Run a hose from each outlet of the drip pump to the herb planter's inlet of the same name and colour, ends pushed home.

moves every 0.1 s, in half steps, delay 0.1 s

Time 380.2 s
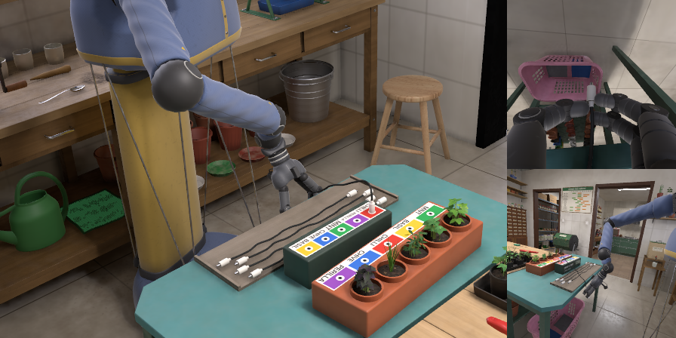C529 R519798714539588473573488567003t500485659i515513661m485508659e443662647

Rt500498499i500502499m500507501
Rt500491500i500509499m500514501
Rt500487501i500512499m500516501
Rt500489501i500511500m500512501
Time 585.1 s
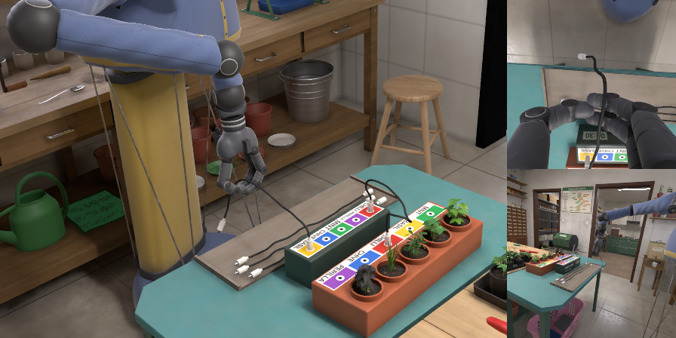C529 R476742656507599492576500565000t500493657i515502659m485502659e372619640

hold
hold
hold
hold
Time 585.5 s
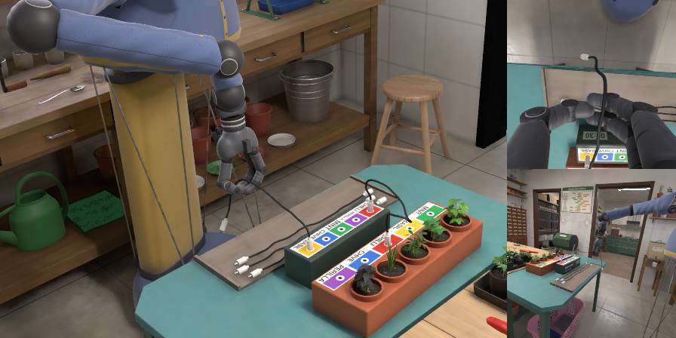C529 R476742656507599492576500565000t500493657i515502659m485502659e372619640

hold
hold
hold
hold
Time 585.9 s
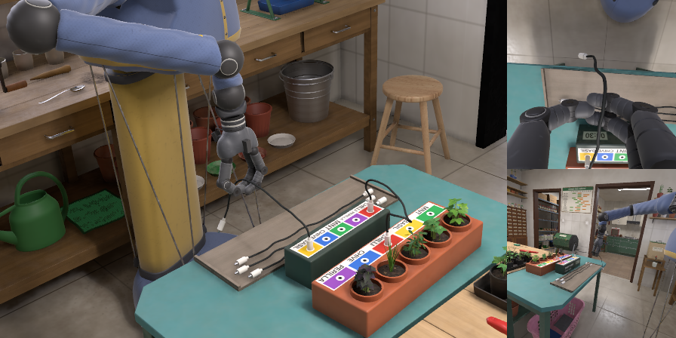C529 R476742656507599492576500565000t500493657i515502659m485502659e372619640

hold
hold
hold
hold
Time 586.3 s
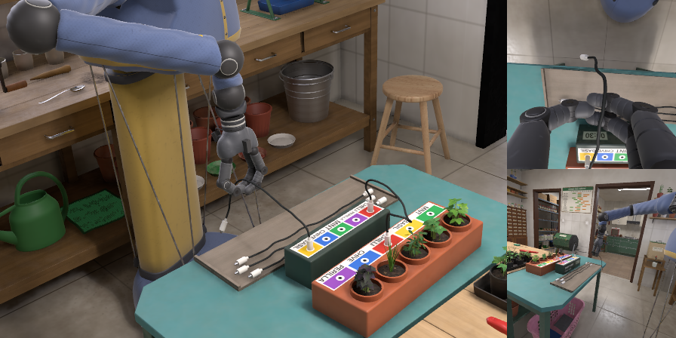C529 R476742656507599492576500565000t500493657i515502659m485502659e372619640

hold
hold
hold
hold
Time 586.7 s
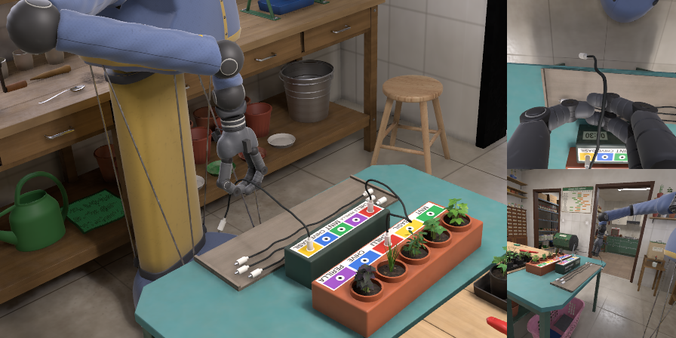C529 R476742656507599492576500565000t500493657i515502659m485502659e372619640

hold
hold
hold
hold
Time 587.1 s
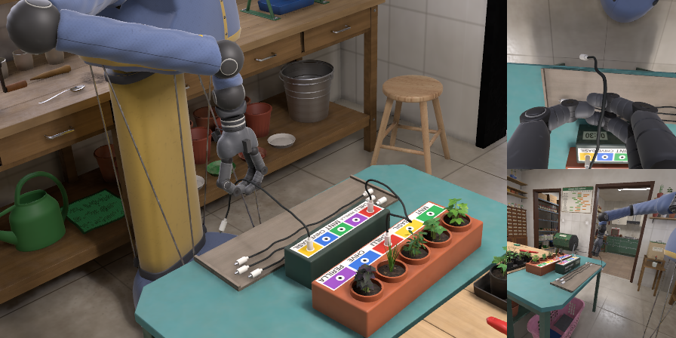C529 R476742656507599492576500565000t500493657i515502659m485502659e372619640

hold
hold
hold
hold
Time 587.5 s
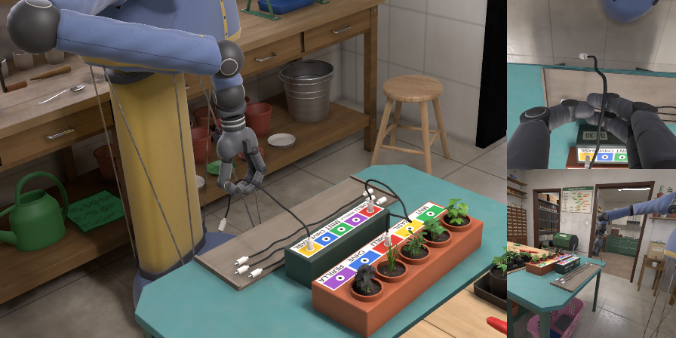C529 R476742656507599492576500565000t500493657i515502659m485502659e372619640

hold
hold
hold
hold
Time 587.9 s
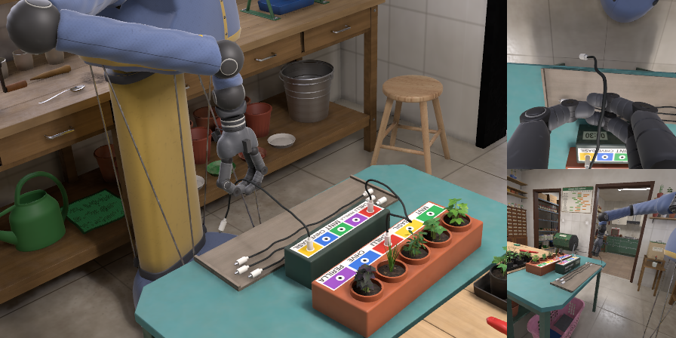C529 R476742656507599492576500565000t500493657i515502659m485502659e372619640

hold
R499502503
R499528504497500499500
R499556509
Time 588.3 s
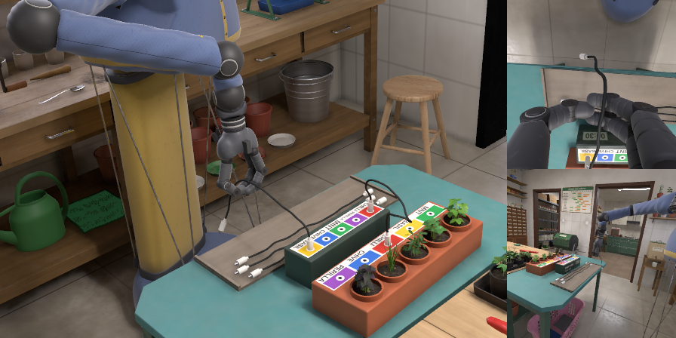C529 R475746656507599491576500565000t500493657i515502659m485502659e372619640

R497570510497500497500
R497570510497500497500
R498558507497500497500t500501499i500500499m500500499
R499546504t500499501i500504500m500504500e503528501
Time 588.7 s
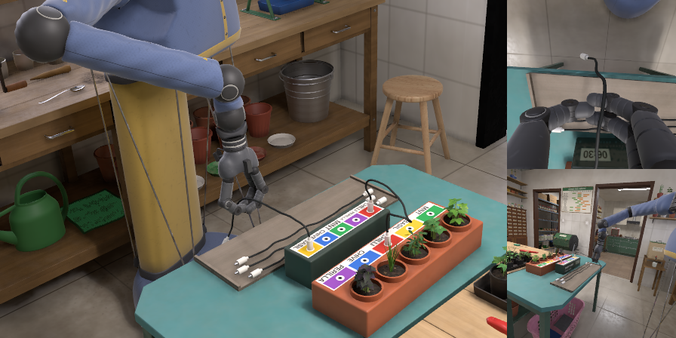C529 R475761657508599490576501565000t500493657i515503659m485502660e376624639

R498538505t500488502i500515501m500515501
R497536503t500496502i500507501m500507501
R499534503t500489502i500515501m500512501
R501532504t500497500i500508500m500504500
